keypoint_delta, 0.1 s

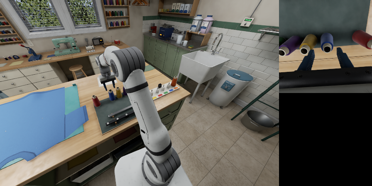R -239 484 584, 0 100 0, -86 1 -51, 55. Base. Camera 1531, 0 68 73, 100 0 0

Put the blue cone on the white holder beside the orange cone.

R496504499498501500498500500 B500500500
